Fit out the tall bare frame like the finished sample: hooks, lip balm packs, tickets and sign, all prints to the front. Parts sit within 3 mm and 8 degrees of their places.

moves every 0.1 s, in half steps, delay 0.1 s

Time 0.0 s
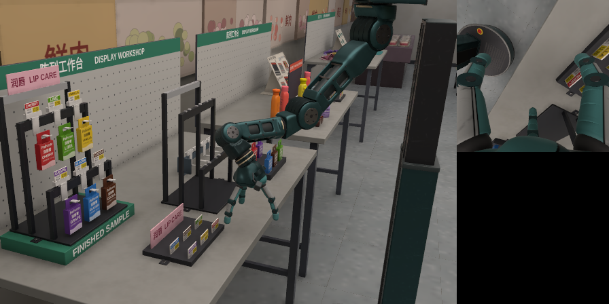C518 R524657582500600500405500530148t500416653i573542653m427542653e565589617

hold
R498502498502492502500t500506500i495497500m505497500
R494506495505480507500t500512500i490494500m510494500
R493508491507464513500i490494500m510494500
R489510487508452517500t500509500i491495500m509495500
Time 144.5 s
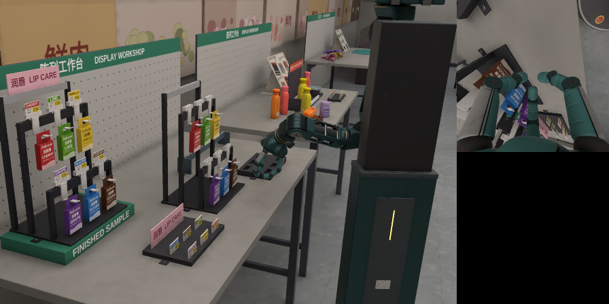C518 R539653656464593509518517403021t500480653i516509652m484509652e626614646

B500500425
B500500424
B500500424
B500500427
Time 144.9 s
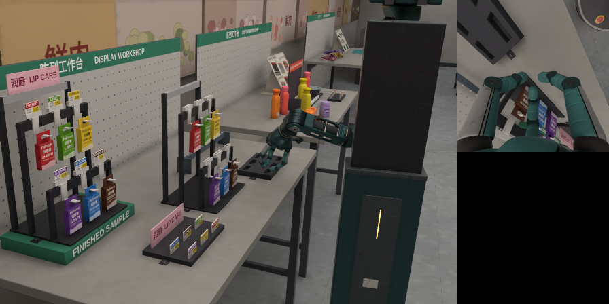C518 R547653677467593517495517402021t500480653i516509652m484509652e630614648

B500500432
B500500439
B500500447
B500500456
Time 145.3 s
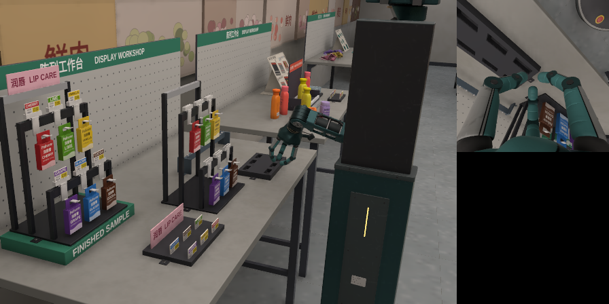C518 R559653693471593524476517404021t500480653i516509652m484509652e634614648

B500500467
B500500480
B500500492
R498500498500498500500 B496500499
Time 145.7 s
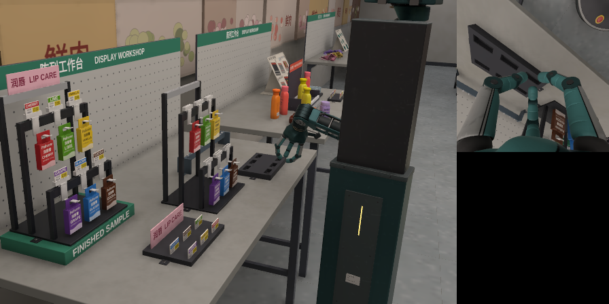C518 R565653700473593526468517407021t500480653i516509652m484509652e637614648

B488500501
B479500501
B470500500
B462500500
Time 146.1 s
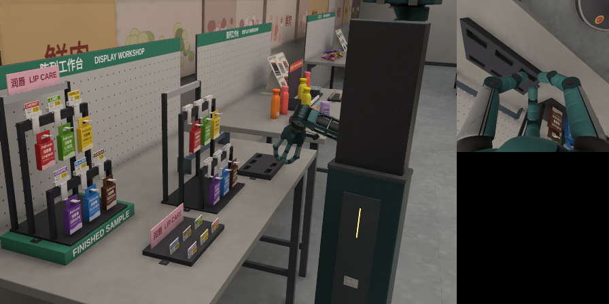C518 R562653695473593525468516407021t500480653i516509652m484509652e634614644

B455500500
B449500500
B443500500
B438500500
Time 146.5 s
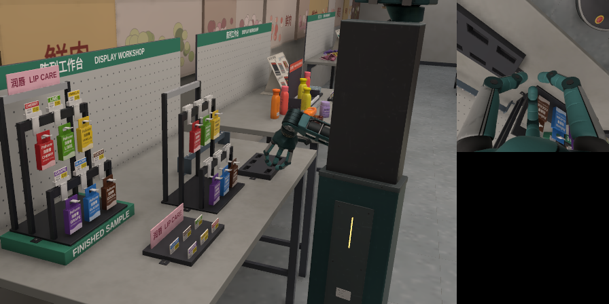C518 R551653676473593526468517407021t500480653i516509652m484509652e624614628

B434500500
B432500501
B431500501
B432500500
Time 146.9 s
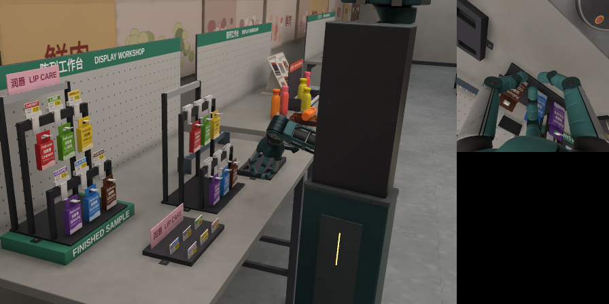C518 R535653651473593526469517407021t500480653i516509652m484509652e610614603

B433500500
B435500500
B438500501
B443500501
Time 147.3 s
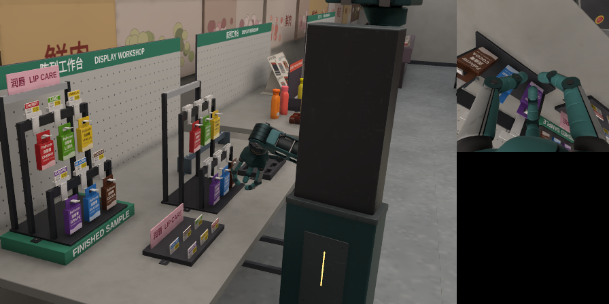C518 R520653626473593526469517407021t500480653i516509652m484509652e594614578

B449500500
B457500500
B464500500
B472500500
